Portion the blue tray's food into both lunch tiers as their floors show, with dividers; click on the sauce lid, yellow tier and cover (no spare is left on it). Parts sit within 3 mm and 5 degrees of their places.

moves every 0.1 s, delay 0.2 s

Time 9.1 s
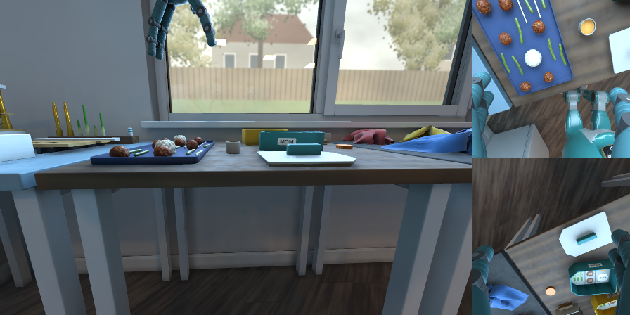C510 R554449299499600500406499534126t500425646i512574647m488574647e606418252 L469458347500600500594500466126t500575645i512426647m488426647e410427311 E520511

hold
R500498500 L500498500
R500494500e501503507 L500494500e501501504
R499488499e501502511 L500488499e501500506
R499484499e501497510 L500484500e501494505
R500479499501500499500e499492508 L500479500e502489504
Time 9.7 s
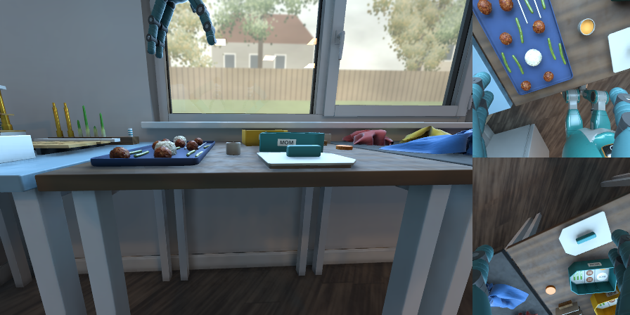C510 R554447299499600500406499534126t500425646i512574647m488574647e606419253 L469457347500600500594500466126t500575645i512426647m488426647e410428312 E520511

R500475500e497487506 L500474499501500500500e504486503
R500474500e496483503 L500474499e504482501
R500475500e496479499 L500475500e502478498
R500477500e497478497 L500477500e501477497
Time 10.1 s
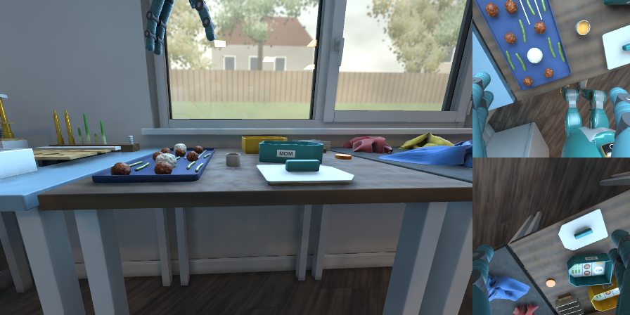C511 R552445296500600501406499535126t500425646i512574647m488574647e603423254 L468454345501600501594500465126t500575645i512426647m488426647e410431312 E520511

R500479499e498478497 L500478499e501478497
R499479499e498478496 L500478500e501478497
R499477500e497477496 L500477500e501478497
R500477500e497478497 L500478499e501478497
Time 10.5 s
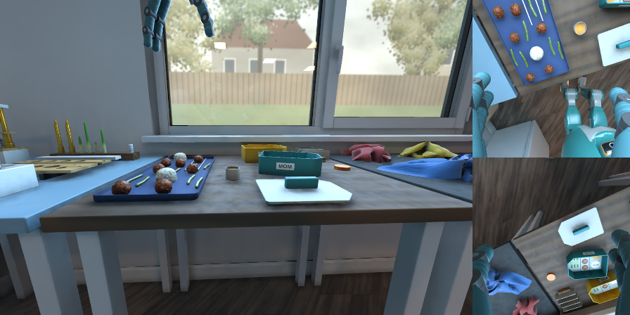C511 R552440298500600501406499535126t500425646i512574647m488574647e602420255 L468450346501600501594500466126t500575645i512426647m488426647e411428312 E520511

R500477499501500500500e498478496 L500477499501500500500e500477496
R500477499e498478496 L500477499e501477496
R500477499e497477496 L500477499e501478496
R499476499e496476495 L500476500e501476495
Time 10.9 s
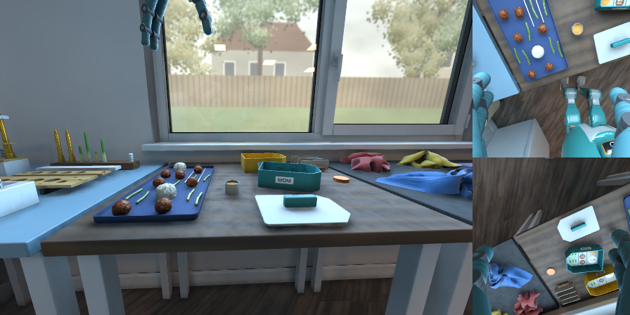C511 R555442297500600502406499535126t500425646i512574647m488574647e603421253 L471451346501600502594500465126t500575645i512426647m488426647e414429311 E520511

R499478500e496477495 L499478500e501478495
R500479500e496478495 L500478499e501478495
R500479500e495478494 L500478499e502479494
R500480500e494479493 L500480500e503479494
